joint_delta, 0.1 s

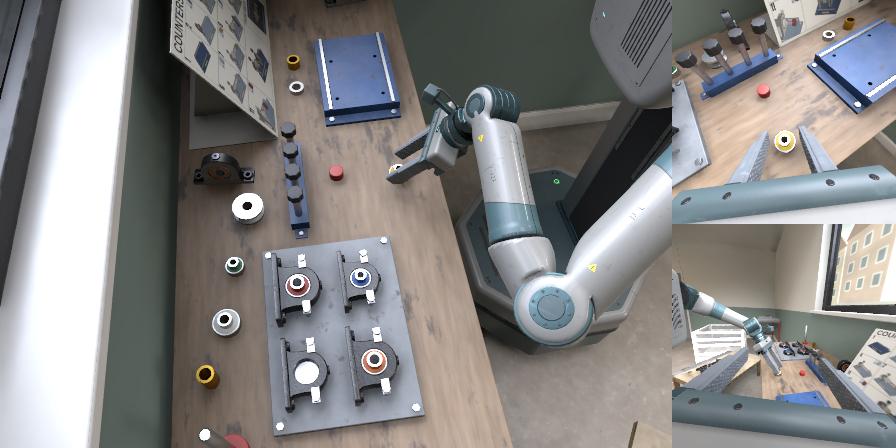R joints 1 46 24 118 -53 75 -44, 458 -301 253, 26 96 -7, 96 -27 -10, 128. L joints 59 33 -78 133 35 -88 -116, 529 40 37, 50 -27 -82, -47 -88 0, 54. Torso joints 661. Camera 727 674 937, -5 -50 -86, -99 17 -4

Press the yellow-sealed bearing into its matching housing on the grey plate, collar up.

L497501497499495504499500
